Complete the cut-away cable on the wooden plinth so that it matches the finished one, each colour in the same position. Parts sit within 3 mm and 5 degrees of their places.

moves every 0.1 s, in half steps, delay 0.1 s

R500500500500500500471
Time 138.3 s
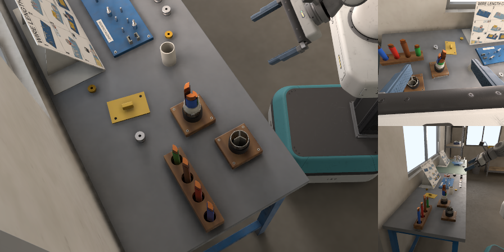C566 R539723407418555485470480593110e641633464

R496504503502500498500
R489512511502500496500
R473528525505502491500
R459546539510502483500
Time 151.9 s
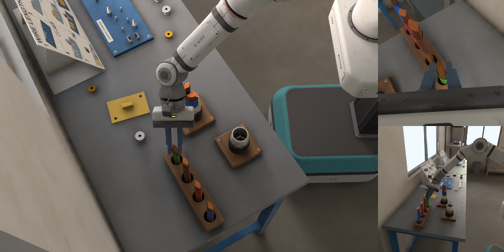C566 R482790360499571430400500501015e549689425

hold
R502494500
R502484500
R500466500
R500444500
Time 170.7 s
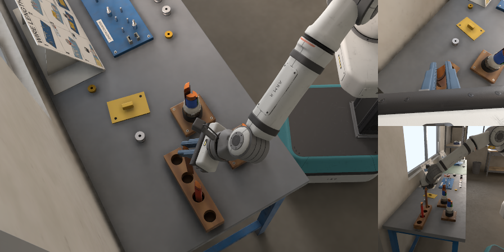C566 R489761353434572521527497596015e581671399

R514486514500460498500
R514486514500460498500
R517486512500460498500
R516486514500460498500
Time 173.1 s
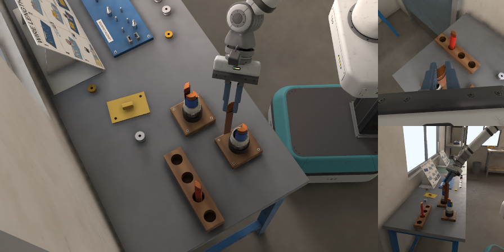C566 R521749372487573433401498517015e591644438

R521500511496480498500
R517506508496484498500
R515512506498490500500
R508512503498494500500
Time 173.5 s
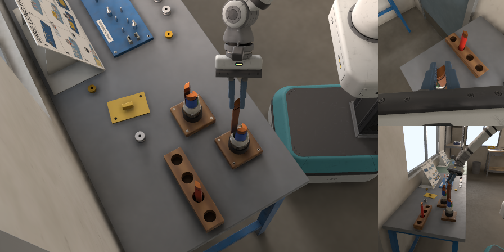C566 R525751374498571430400499502015e589645440

hold
hold
hold
R502498500
R504500500
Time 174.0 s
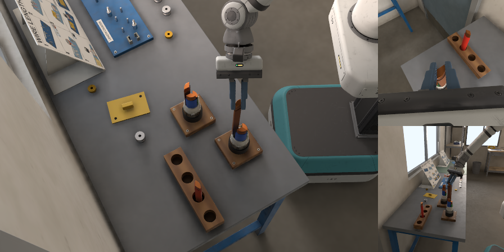C566 R525751375499571429400499501015e588646440

R506504499
R508510497
R506514497
R504516498
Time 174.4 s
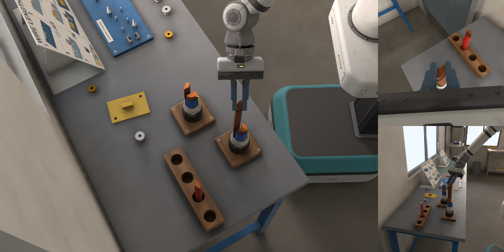C566 R527753374499571429400499501015e587646439

R502518500502500500500
R500520500
R500522502
R500530502
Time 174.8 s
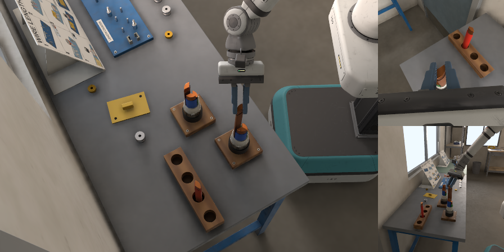C566 R527757374499571430400499501015e585648438

R502540502
R500546500
R500550500
R502546502
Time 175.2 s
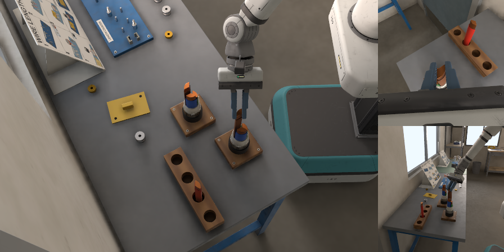C566 R527766374499571430400499501015e579652435

R502538502
R500524502
R500514502
R502508502
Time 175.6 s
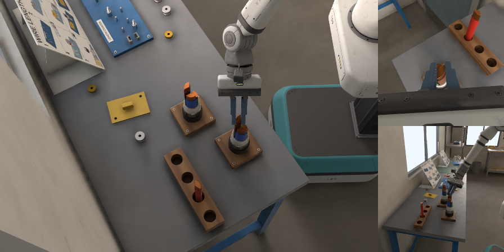C566 R527773374499571430400499501015e575655434

hold
hold
R500500500
hold
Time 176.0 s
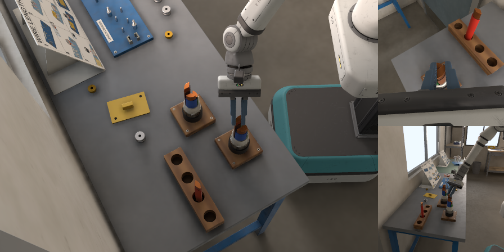C566 R527774374499571430400499501015e575655434

R500502500500500500540
R500502500500500500540
R500502500500500500540
R500500500500500500538
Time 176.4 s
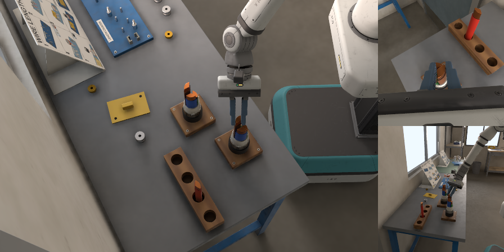C566 R527774374499571430400499501021e575655434

hold
hold
hold
hold
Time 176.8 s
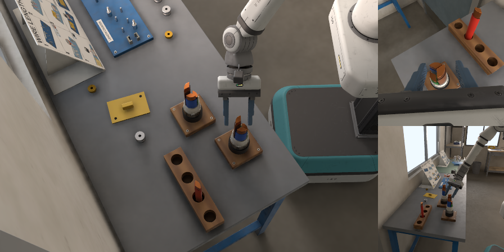C566 R527775374499571430400499501057e575655434

R500494500
R500482500
R502466504
R501452512
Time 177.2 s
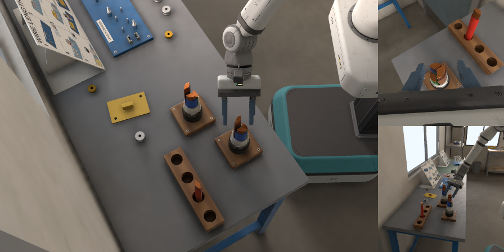C566 R527773374499571430400499501059e576655434

R500444530
R501442557
R501446573
R501450575
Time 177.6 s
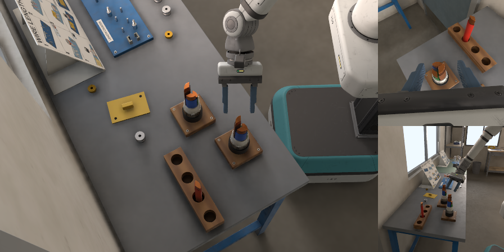C566 R527762380499571430400499501059e583649440

R501460561
R501474540
R499486522
hold
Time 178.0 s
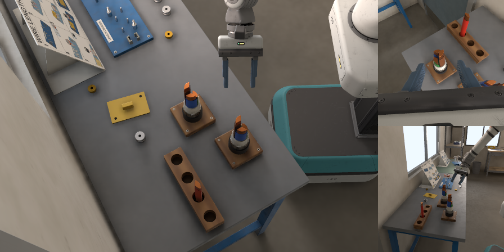C566 R527754393499571430400499501059e589644448

hold
hold
hold
hold
